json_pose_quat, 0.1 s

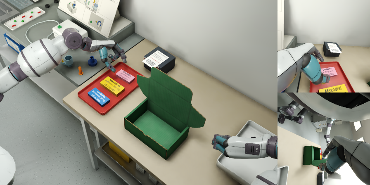R 806 -323 215, 38 64 -67, -76 63 17, 15, tips 22 33 153, 23 83 154, 9 54 93. L 925 306 76, 5 -67 -74, -100 -7 0, 38, tips 22 -18 153, 22 -97 154, 9 -54 93. Base. Camera 223 -467 1083, 48 44 -76, 67 -74 0
{"right": {"position": [0.806, -0.323, 0.215], "rotation": [0.326, -0.358, 0.841, 0.242], "gripper": 0.015, "thumb": [0.022, 0.033, 0.153], "index": [0.023, 0.083, 0.154], "middle": [0.009, 0.054, 0.093]}, "left": {"position": [0.925, 0.306, 0.076], "rotation": [0.244, 0.681, -0.638, 0.262], "gripper": 0.038, "thumb": [0.022, -0.018, 0.153], "index": [0.022, -0.097, 0.154], "middle": [0.009, -0.054, 0.093]}, "base": [0.000, 0.000, 0.000]}

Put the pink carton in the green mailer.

{"right": {"position": [0.820, -0.331, 0.212], "rotation": [0.371, -0.420, 0.803, 0.202], "thumb": [0.022, 0.032, 0.153]}, "left": {"middle": [0.009, -0.054, 0.092]}}
